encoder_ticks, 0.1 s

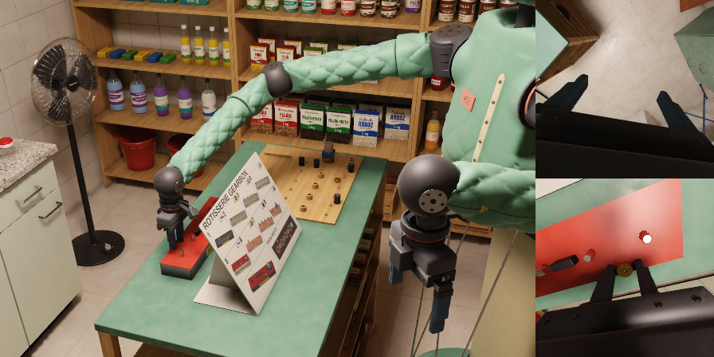R joints 75 37 -96 69 -97 71 -104, 934 -301 62, 0 0 -100, 67 74 0, 33. L joints 116 76 -105 102 98 -98 26, 694 581 486, 0 0 -100, 0 100 0, 110. Torso joints 888. Base. Camera 1138 1199 1135, -27 -82 -50, -94 33 -3
2902,2466,957,2834,949,2860,870,33,3367,2917,855,3213,3161,928,2342,110,888,0,0,2048

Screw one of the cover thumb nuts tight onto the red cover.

2905,2467,951,2836,953,2858,547,33,3367,2917,855,3213,3161,928,2342,110,888,0,0,2048
